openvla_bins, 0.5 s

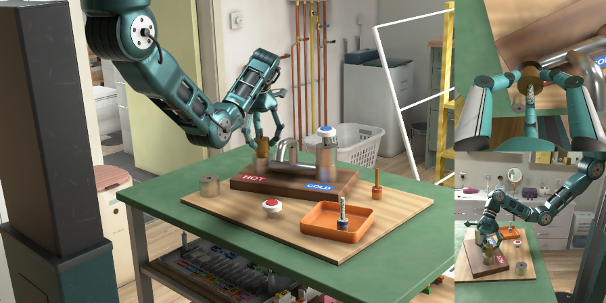R 97 -30 1612, 7 94 33, 17 31 -93, 39, tips 0 -27 152, 24 14 152, -25 14 153. Base. Camera 631, -6 -94 -32

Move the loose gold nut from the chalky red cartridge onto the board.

128 127 127 125 106 121 42 128 128 128 128 129 128 128 129 127 128 128 128
